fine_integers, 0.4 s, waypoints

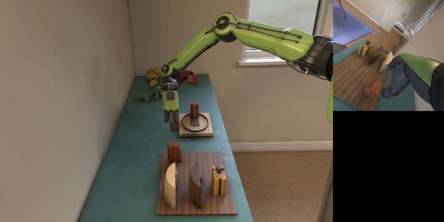R 436 -511 976, 0 0 -100, 43 90 0, 63, tips 15 8 125, 24 86 125, 6 85 125, -10 40 66. Base. Camera 847 431 1547, -33 -83 -44, -92 39 -4
43574,-51118,97575,6892,30599,-5,6269,1514,791,12456,2357,8582,12527,642,8538,12525,-984,3994,6570,0,0,0

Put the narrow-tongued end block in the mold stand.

43623,-51069,87563,6853,30643,149,6313,1524,762,12456,2354,8534,12526,639,8556,12528,-982,3994,6580,0,0,2
